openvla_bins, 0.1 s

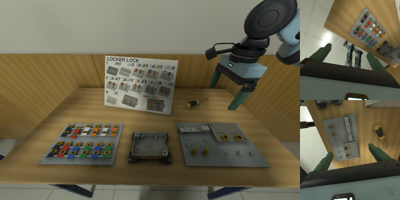R 252 -19 352, 0 76 64, -4 -64 76, 110. L -486 58 210, 22 71 67, 91 -40 12, 110. Base. Head 0 40. Camera 444, 0 -77 -64

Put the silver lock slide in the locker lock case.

128 128 128 128 128 128 255 131 133 133 126 130 127 255 128 128 128 128 128
